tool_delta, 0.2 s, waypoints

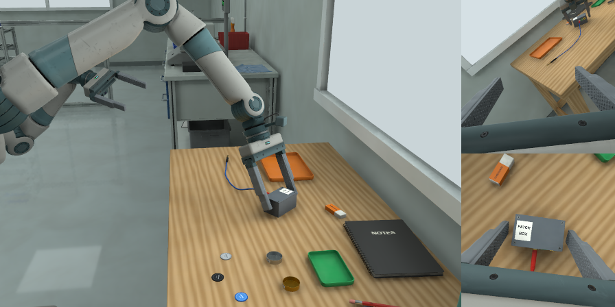R 131 544 1011, 33 88 -33, -69 -1 -72, 102. L -351 388 1499, 91 24 -32, -40 37 -84, 128. Camera 578, 0 38 93, 100 0 0

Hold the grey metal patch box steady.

R499500506500500499460 L513531539495499497500
